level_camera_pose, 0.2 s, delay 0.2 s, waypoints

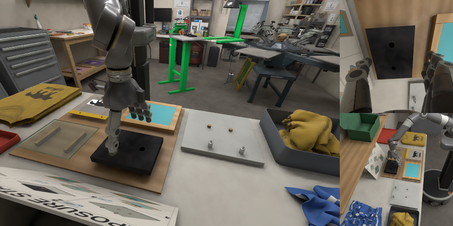R -120 323 373, 0 100 1, 33 -1 94, 143, tips 0 -80 180, 30 86 179, 0 86 179, -30 86 179. Base. Camera 435, 2 56 83, 100 -4 0
R470581343500600501533499594143t500500500i500500500m500500500r500500500 B500500500

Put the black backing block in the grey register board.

R471583340500600500523500597152t500486495i500505498m500505498r500505498 B501500500
